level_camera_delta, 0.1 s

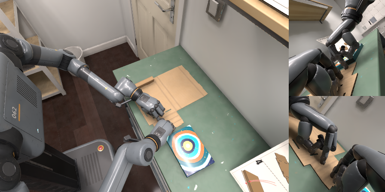R 46 740 297, 27 92 27, 55 -38 74, 0, tips 24 44 81, 23 47 124, 6 44 75, -13 40 67. L 19 746 353, 52 77 -38, -61 64 46, 0, tips 23 -44 81, 24 -54 126, 6 -44 75, -13 -40 67. Base. Camera 756, -5 84 54, 100 6 0

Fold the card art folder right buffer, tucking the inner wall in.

R486511520499500502500t500501501i500498500m500500500r500500500 L495514518502500502500t500500500i499512496m500500500r500500501 B500500499
